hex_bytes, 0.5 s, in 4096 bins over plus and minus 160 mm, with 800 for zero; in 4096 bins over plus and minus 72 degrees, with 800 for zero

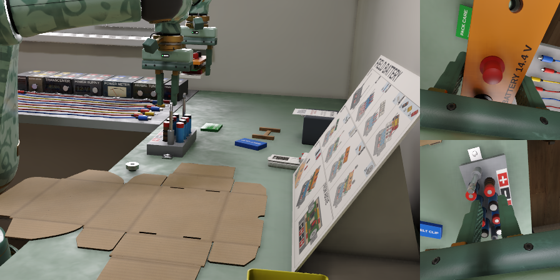R -94 226 1176, 0 100 -1, -99 0 16, 22. L -34 187 1435, 0 100 -1, -99 0 16, 59. Base. Camera 352, 1 26 96, 100 -3 0

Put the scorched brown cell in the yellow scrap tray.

7FC8028A2800800800CCE7F87FD7FE8008008008E7800800800
